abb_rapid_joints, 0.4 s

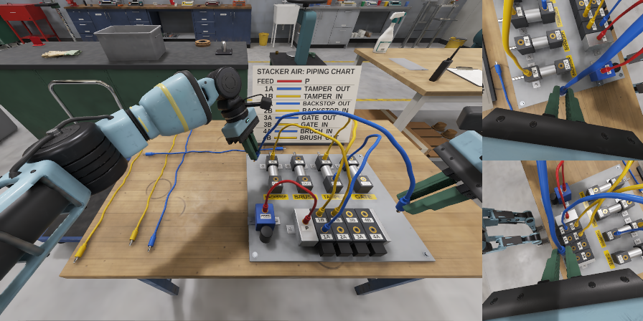R joints 120 85 -74 131 117 -84 -33, 358 -296 222, 6 42 -91, 99 -15 -1, 13. L joints 111 6 -77 57 103 -86 -67, 575 -40 132, -21 -40 -89, -89 46 0, 13. Torso joints 394. Base. Head 0 46. Camera 199 0 491, 69 0 -72, 0 -100 0
T_ROB_R: MoveAbsJ [120.5,84.8,-73.5,130.6,116.8,-83.6,-32.9], vmax, fine, tool0;
T_ROB_R: g_MoveTo 12.8;
T_ROB_L: MoveAbsJ [111.4,6.1,-77.1,57.2,103.0,-86.2,-66.9], vmax, fine, tool0;
T_ROB_L: g_MoveTo 12.8;
Set_torso [394.5];
Set_base [0.0,0.0,0.0];
Set_head [0.0,46.0];

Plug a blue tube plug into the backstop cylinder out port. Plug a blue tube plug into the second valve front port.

T_ROB_R: MoveAbsJ [107.4,85.0,-81.9,126.9,117.6,-64.5,-53.8], vmax, fine, tool0;
T_ROB_R: g_MoveTo 0.5;
T_ROB_L: MoveAbsJ [106.3,7.3,-75.7,64.5,104.5,-73.9,-55.5], vmax, fine, tool0;
T_ROB_L: g_MoveTo 0.5;
